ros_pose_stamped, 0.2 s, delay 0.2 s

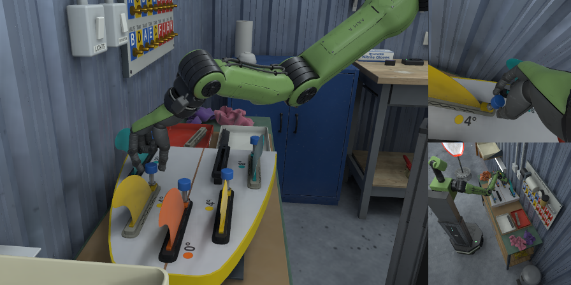R 533 -548 158, 0 0 -100, 20 -98 0, 9, tips 3 31 125, 26 66 126, 7 44 70, -10 41 62. Base. Camera 1046 -50 485, -77 -52 -36, -56 83 1
pose: {position: {x: 0.5334, y: -0.5475, z: 0.1580}, orientation: {x: 0.995, y: 0.101, z: -0.001, w: 0.001}}
gripper: {position: 0.0094}
thumb: {thumb_x: 0.0026, thumb_y: 0.0309, thumb_z: 0.1246}
index: {index_x: 0.0256, index_y: 0.0663, index_z: 0.1255}
middle: {middle_x: 0.0069, middle_y: 0.0445, middle_z: 0.0697}
ring: {ring_x: -0.0100, ring_y: 0.0411, ring_z: 0.0618}
base: {forward: 0.0000, left: 0.0000, turn_left: 0.000}

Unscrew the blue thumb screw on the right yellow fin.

pose: {position: {x: 0.5335, y: -0.5475, z: 0.1579}, orientation: {x: 0.995, y: 0.101, z: -0.001, w: 0.001}}
gripper: {position: 0.0167}
thumb: {thumb_x: 0.0147, thumb_y: 0.0253, thumb_z: 0.1247}
index: {index_x: 0.0150, index_y: 0.0709, index_z: 0.1256}
middle: {middle_x: 0.0068, middle_y: 0.0446, middle_z: 0.0690}
ring: {ring_x: -0.0100, ring_y: 0.0411, ring_z: 0.0619}
